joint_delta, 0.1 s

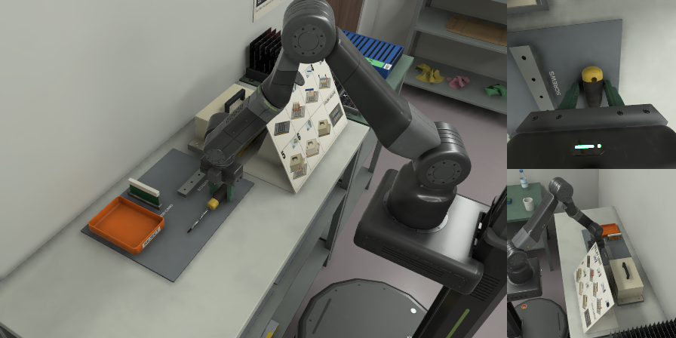R joints -24 57 86 0 37 114, 555 152 19, 0 0 -100, -100 0 0, 48. Torso joints 527. Base. Camera 74 901 934, 34 -66 -68, -87 -50 5

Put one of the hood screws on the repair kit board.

R499500500498501503500 B500500500
